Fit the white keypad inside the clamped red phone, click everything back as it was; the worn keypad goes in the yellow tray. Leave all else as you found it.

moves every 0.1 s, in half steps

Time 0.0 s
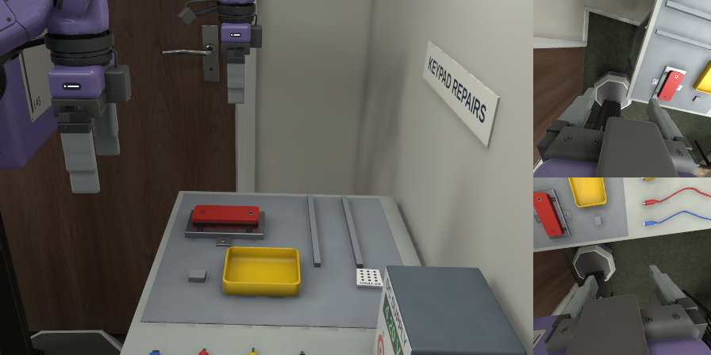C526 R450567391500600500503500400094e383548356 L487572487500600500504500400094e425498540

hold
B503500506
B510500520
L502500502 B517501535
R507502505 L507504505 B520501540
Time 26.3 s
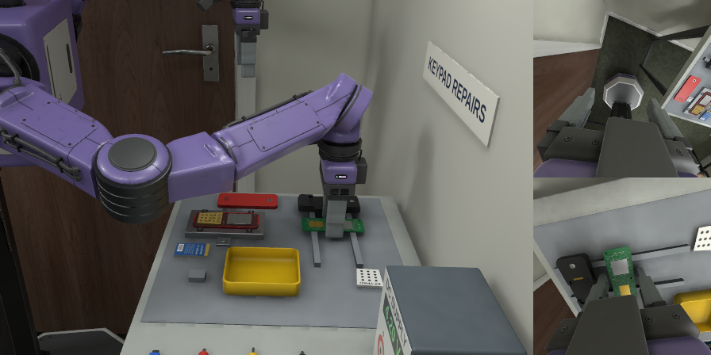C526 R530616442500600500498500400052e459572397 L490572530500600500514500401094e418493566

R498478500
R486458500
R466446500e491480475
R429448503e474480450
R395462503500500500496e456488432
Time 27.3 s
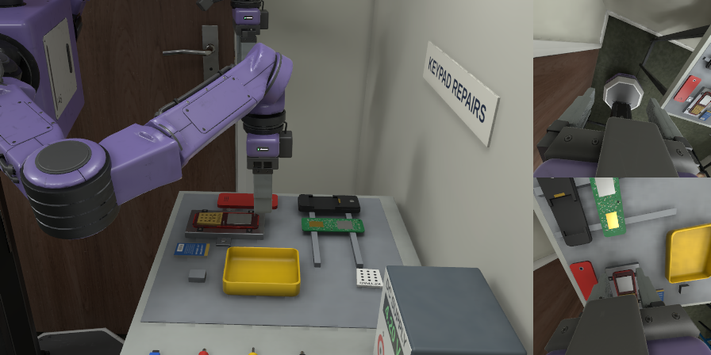C526 R497606442501600500498500400048e445566378 L490572530500600500514500401094e418493566

R369512504
R397520503
R429526501
R462522501
hold
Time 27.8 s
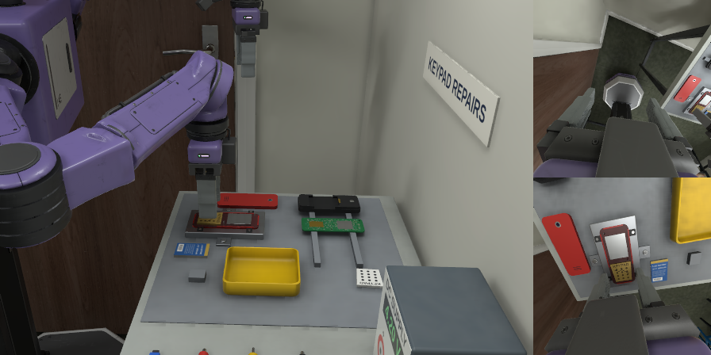C526 R477609443501600500498500400048e436564370 L490572530500600500514500401094e418492566

hold
hold
hold
R500508500
R500518500500502500500
R500524500
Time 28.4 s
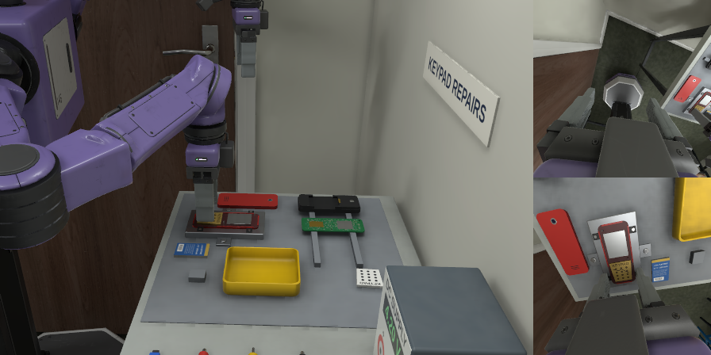C526 R476611443500600500498500400048e435564370 L490572530500600500514500401094e418492566

R500524500
R500516500
hold
R500504500
Re500508502
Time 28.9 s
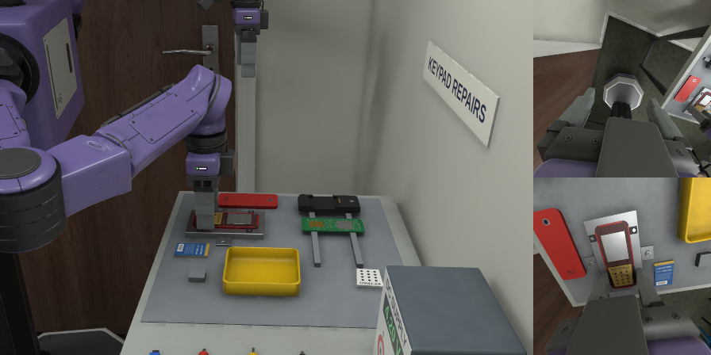C526 R476614443500600500498500400048e435565370 L490572530500600500514500401094e418492566

hold
R500500500500500500485
hold
hold
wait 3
R500494500
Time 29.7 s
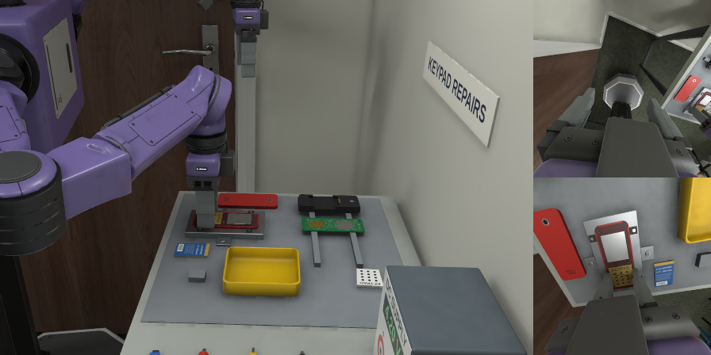C526 R476615443500600500498500400036e435566370 L490572530500600500514500401094e418492566

R500488500
R500482500
R500476498500502500500
R510468485500510500500
R522460466500524500500
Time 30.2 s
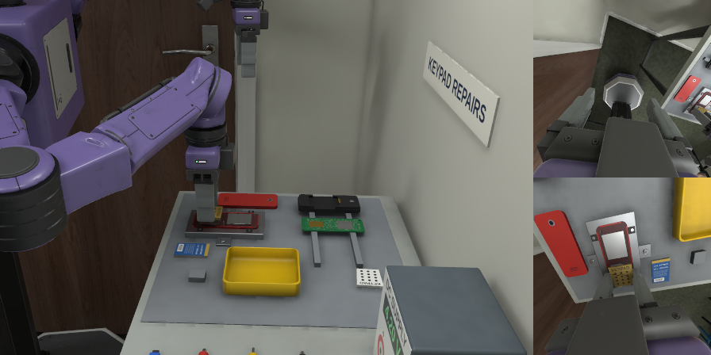C526 R477611442500600500496500400036e435564370 L490572530500600500514500401094e418492566

R542466437500542502500
R557476410500556502500
R570488392500564500500
R573496386500568500500e466490482
R572502388498568498500
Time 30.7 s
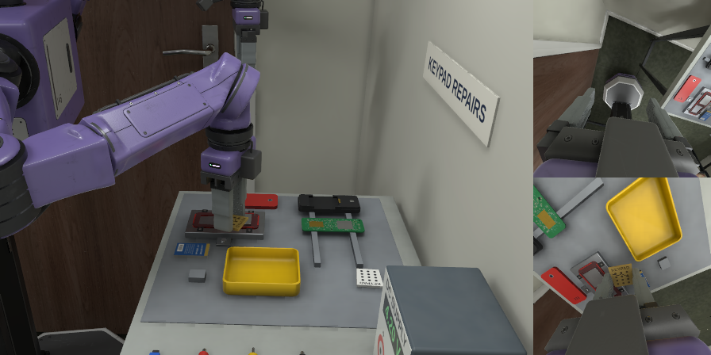C526 R487606427499600501463500407036e429559366 L490572530500600500514500401094e418492566

R567506395498566500500
R553514418498558500500
R537518442498546500500
R520516470498528498500
hold
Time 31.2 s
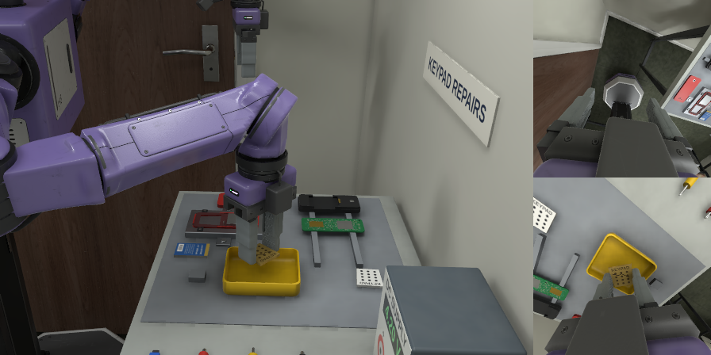C526 R499608409499600500428500431036e427559365 L490572530500600500514500401094e418493566

hold
R500500500500500500500
hold
hold
R500508500
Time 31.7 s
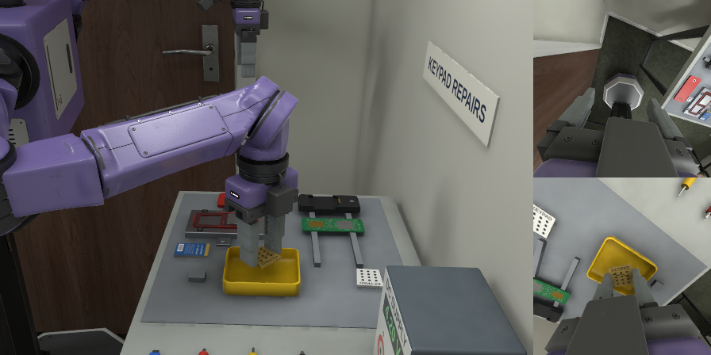C526 R499609408500600500426500433036e427559365 L490572530500600500514500401094e418493566

R500516500
R498526500
R498530500
R498530500
R500528500
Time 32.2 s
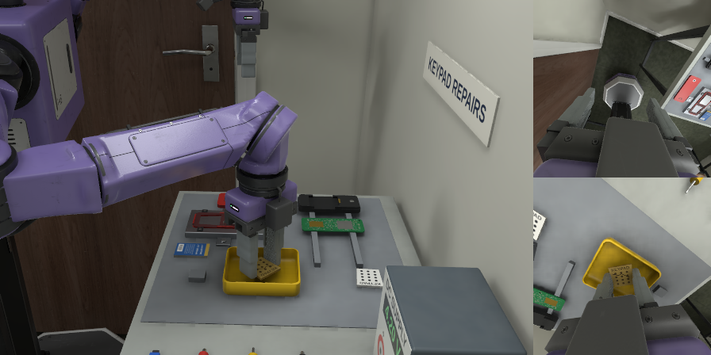C526 R499614408500600500426500433036e427560365 L490572530500600500514500401094e418493566

R500520502
R500514502
hold
hold
hold
R500500500500500500510
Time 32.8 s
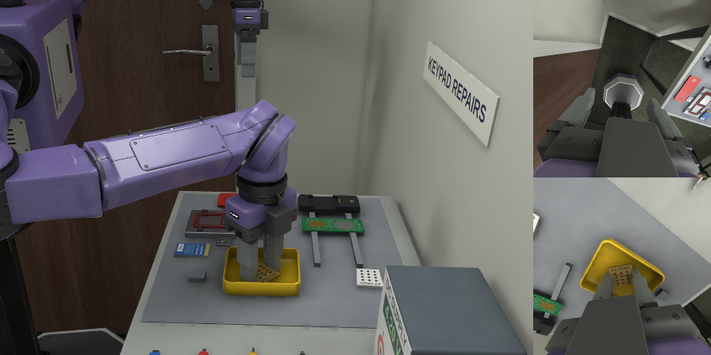C526 R499617408500600500426500433036e427560365 L490572530500600500514500401094e418493566

R500500500500500500508
hold
hold
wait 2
R500490500
R500480500
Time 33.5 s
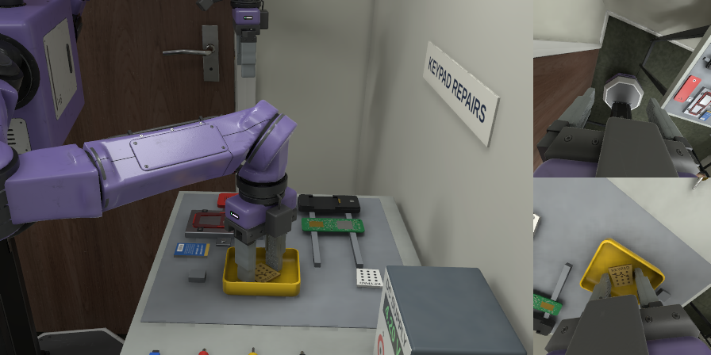C526 R499616408500600500426500433044e427560365 L490572530500600500514500401094e418493566

R500464500
R504456500500502500500
R528452499500510500500e527504513
R558458501500524500500e549514526
R593470499500542500500e575518544
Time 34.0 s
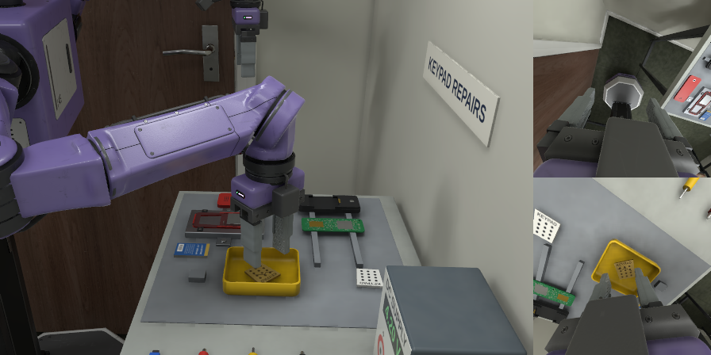C526 R503608408500600500422500437044e430560367 L489572530500600500514500401094e418493566

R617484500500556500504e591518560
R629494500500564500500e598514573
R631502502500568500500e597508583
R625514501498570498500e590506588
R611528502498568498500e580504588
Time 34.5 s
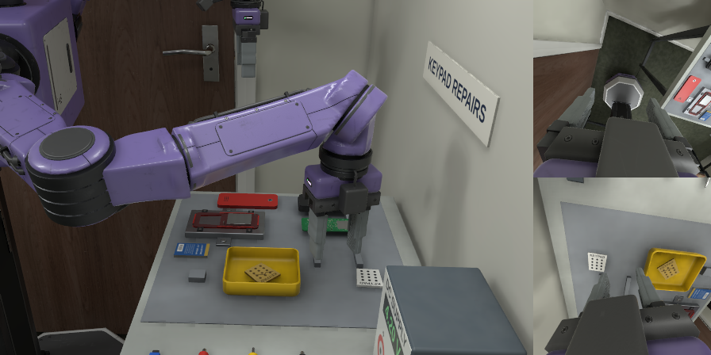C526 R526606408499600501404499472048e450563382 L490572530500600500514500401094e418492566

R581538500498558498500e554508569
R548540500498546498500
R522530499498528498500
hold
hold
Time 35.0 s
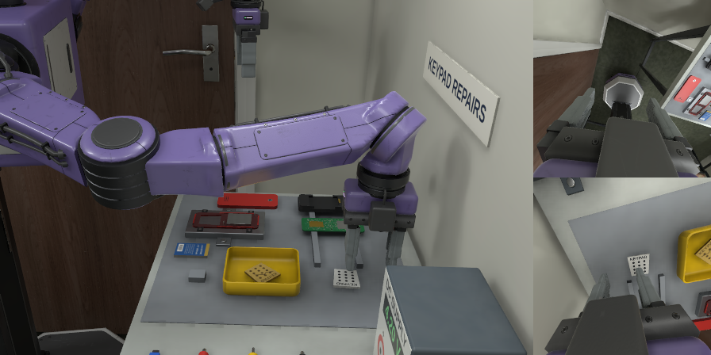C526 R540613408499600501400499507048e458564392 L490572530500600500514500401094e418492566

hold
hold
R498486500
R490472499
R466458500500502498500
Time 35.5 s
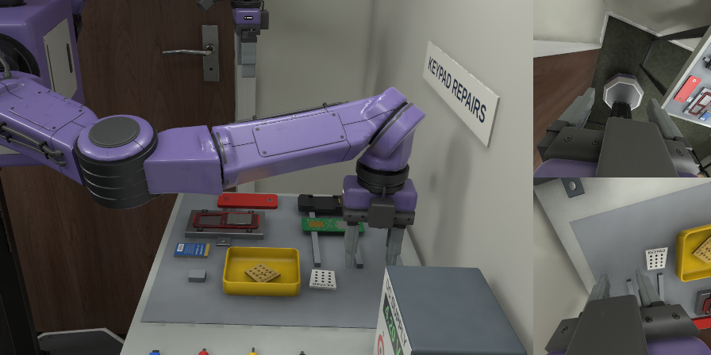C526 R539611408500600500400500507048e457564391 L490572530500600500514500401094e418493566

R437460502500504500500
R415484504500504500500e440498428
R411514503e436510434
R431536504500502502500
R462540501500502502500
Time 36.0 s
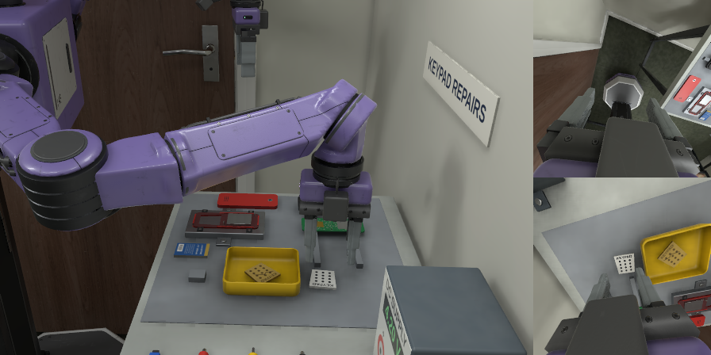C526 R524610408501600500400501510048e446563378 L489572530500600500514500401094e418492566

R484530502
hold
hold
hold
hold
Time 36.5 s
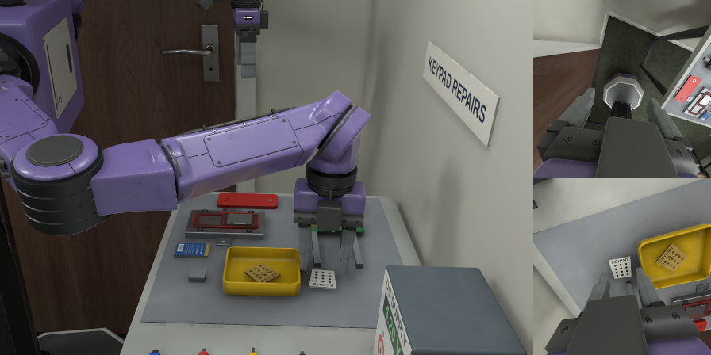C526 R523613408500600500401500510048e445564377 L490572530500600500514500401094e418492566

R499508494500502500494
R499518488
R498524488
R499522492
R498514498
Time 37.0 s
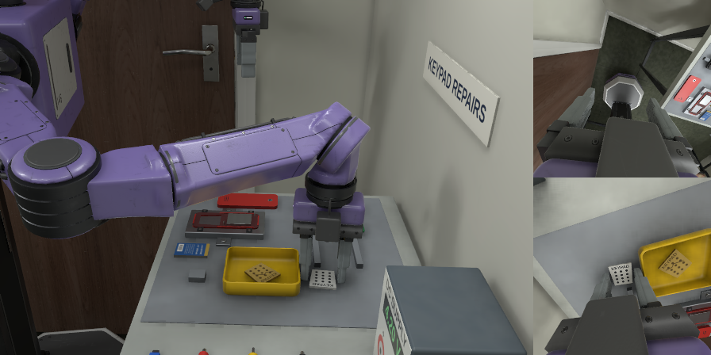C526 R522617407500600500401500511042e444565377 L490572530500600500514500401094e418492566

R500508500
hold
hold
hold
R500500500500502500491
hold
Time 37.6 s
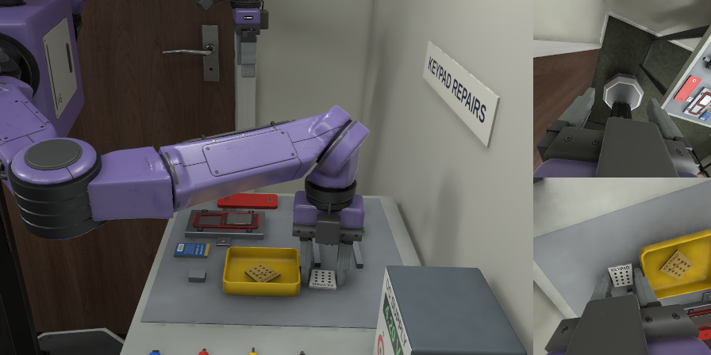C526 R522618407500600500401500511037e444565377 L490572530500600500514500401094e418492566

hold
hold
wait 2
R500488500
R498478500500496500500
R494462503500486500500
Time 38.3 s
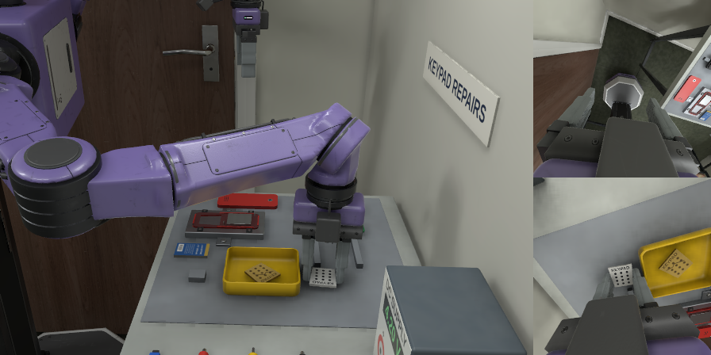C526 R522616407500600500401500511036e444565377 L490572530500600500514500401094e418492566

R485452510500472500500
R466448528500452500500e484490486
R444452543500434500500e478492481
R426466559500424500500e472496478
R415482566500420502500e470498478
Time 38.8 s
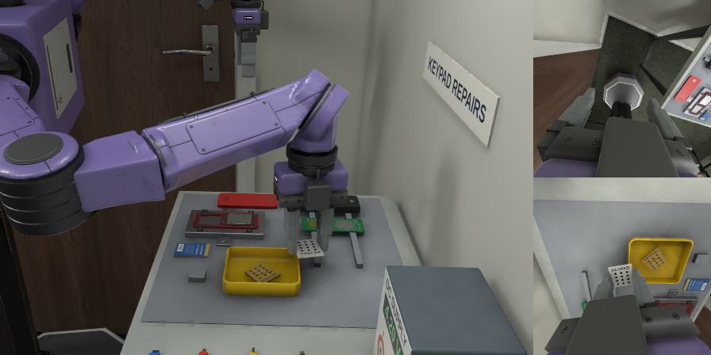C526 R515607413501600500403501476036e441562373 L490572530500600500514500401094e418492566

R411494570502418502500
R409500571502418502500
R409500571502418502500
R409500571500420502500
R409500571500418502500e491506495
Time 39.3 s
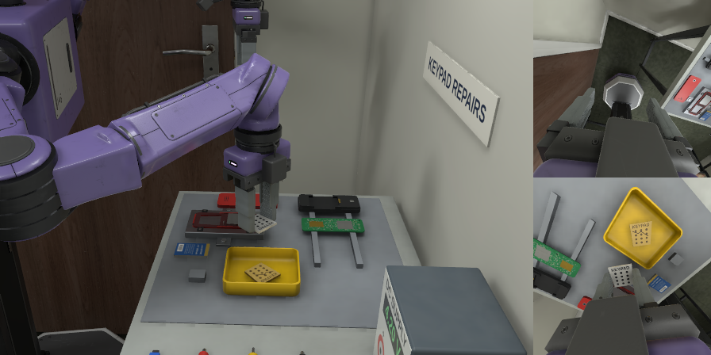C526 R498606426501600500429501430036e436561370 L490572530500600500514500401094e418492566

R411504572500418502500e498508500
R413512568500418502500e500516502
R422520563500422502500
R440528547502432502500
R462532530502448500500
